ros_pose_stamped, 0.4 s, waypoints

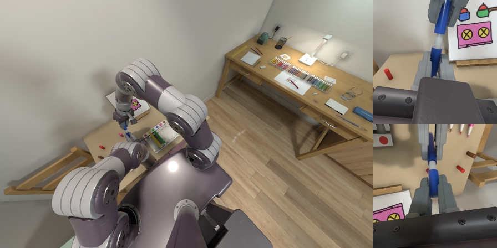R 492 5 213, 9 39 -91, -26 90 36, 16. L 458 22 149, 100 5 -2, 5 -95 -30, 16. Base. Camera -8 -44 856, 36 -32 -88, -66 -75 0
right_pose: {position: {x: 0.4917, y: 0.0047, z: 0.2134}, orientation: {x: -0.121, y: 0.971, z: 0.194, w: 0.071}}
right_gripper: {position: 0.0161}
left_pose: {position: {x: 0.4583, y: 0.0224, z: 0.1488}, orientation: {x: -0.707, y: 0.089, z: -0.691, w: 0.124}}
left_gripper: {position: 0.0155}
base: {forward: 0.0000, left: 0.0000, turn_left: 0.000}

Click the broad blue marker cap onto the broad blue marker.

right_pose: {position: {x: 0.4872, y: 0.0086, z: 0.1982}, orientation: {x: -0.120, y: 0.971, z: 0.193, w: 0.069}}
right_gripper: {position: 0.0000}
left_pose: {position: {x: 0.4587, y: 0.0228, z: 0.1488}, orientation: {x: -0.707, y: 0.089, z: -0.691, w: 0.124}}
left_gripper: {position: 0.0000}
base: {forward: 0.0001, left: 0.0008, turn_left: -0.001}
